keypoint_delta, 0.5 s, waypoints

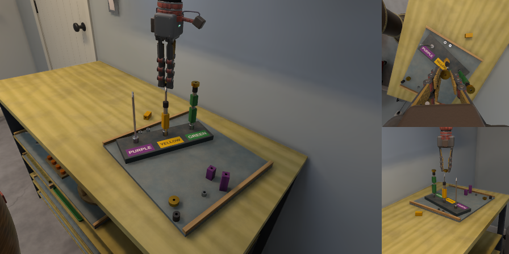R -48 255 645, 0 100 0, 26 0 96, 26. Base. Camera 496, 4 54 84, 100 -8 0

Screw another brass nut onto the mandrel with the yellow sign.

R494502509500501507497500498 B500500500
